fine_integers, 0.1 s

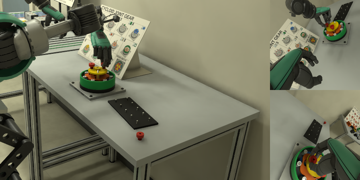R 521 -18 964, -1 0 -100, -18 -98 0, 17, tips 15 30 124, 25 62 126, 6 63 126, -10 43 56, -22 42 51. L 431 263 1022, 0 0 -100, -74 67 0, 36, tips 15 -21 125, 24 -72 126, 6 -72 125, -10 -40 66, -21 -39 59. Base. Camera -217 -1182 1469, 56 71 -41, 80 -59 7
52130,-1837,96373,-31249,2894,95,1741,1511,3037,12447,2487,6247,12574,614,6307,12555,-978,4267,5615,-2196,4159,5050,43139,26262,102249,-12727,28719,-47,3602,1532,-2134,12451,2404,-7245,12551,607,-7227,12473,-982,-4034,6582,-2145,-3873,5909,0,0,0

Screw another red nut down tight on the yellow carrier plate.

52164,-1762,96512,-31200,3351,22,278,1867,4727,11944,2272,5223,12249,584,5440,12210,-1072,4234,5573,-2130,4077,5101,43097,26252,102271,-12724,28718,-57,3635,1494,-2161,12441,2405,-7236,12552,609,-7232,12470,-983,-4033,6590,-2124,-3876,5917,6,0,2
